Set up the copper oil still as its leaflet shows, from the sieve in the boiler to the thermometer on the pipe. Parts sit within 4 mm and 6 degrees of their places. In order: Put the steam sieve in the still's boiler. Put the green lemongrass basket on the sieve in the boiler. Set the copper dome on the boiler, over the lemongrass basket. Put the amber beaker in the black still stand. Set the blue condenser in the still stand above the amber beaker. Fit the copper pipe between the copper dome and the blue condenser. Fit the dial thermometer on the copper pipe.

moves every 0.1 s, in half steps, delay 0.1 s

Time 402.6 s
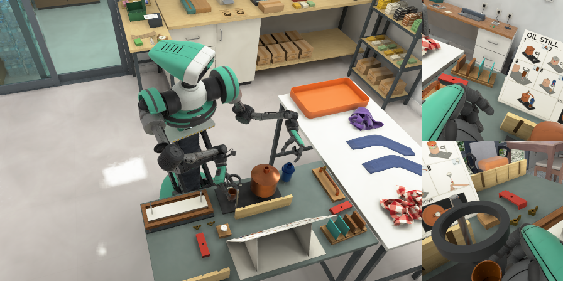C545 R533850508557573462445499417024t515517624i515569625m507545563r490542556l478541551e462779502 L607817539449562440423500564040t515491625i515415626m506457574r490460566l478461560e559830635

R498502501
R500504500
R500504500
R500502500
hold
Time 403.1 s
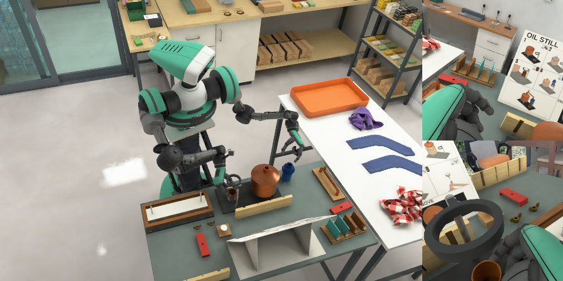C545 R533850508559571462445501417024t515517624i515569625m507545563r490542556l478541551e462780502 L607817539450562440423500564040t515491625i515415626m506457574r490460566l478461560e559830635

hold
R498500501t500507499i501494499 L512512511
R498498501t499500500i499500500 L524528524498500501500
R497496503t500499500i500501500 L540544533495498504500
R497494503t500498500i500501500 L546550538493498504500
R492488507t500498500i500502500 L543544535
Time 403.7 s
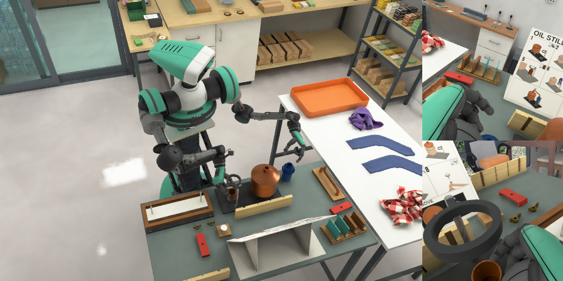C545 R533850508559571462445501417027t515515625i515571625m507545563r490542556l478541551e461780502 L613825544449559438423500564040t515491625i515415626m506457574r490460566l478461560e557830637

R484480509t500497500i500503500 L529534526496500501500
R474466517500498500500t500493500i500511500m500499504r500499502l500499501 L515518514
R467454521500492500500t500490500i500514500m500499506r500498506l501498505e486458488
R462436525500486500500t500493500m499500506l500499504e489418485
R461422521498480501500t500498500m499500506l500499503e493382490
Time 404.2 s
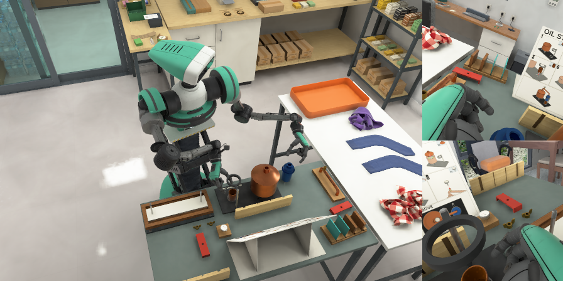C545 R527843512561571464448501415041t515507625i514583626m507544568r490541560l478540554e459776500 L617829548448558437423501564040t515491625i515415626m506457574r490460566l478461560e557830638

R466418513498480501500m500499505r500500502l500500502e480378492
R478420497500482500500m500499504r500500502e463398497
R493428479500482500500l501500502e444424495
R504432461500482500500r500500502
R516440440500480500500r500500502l500500502e416456493
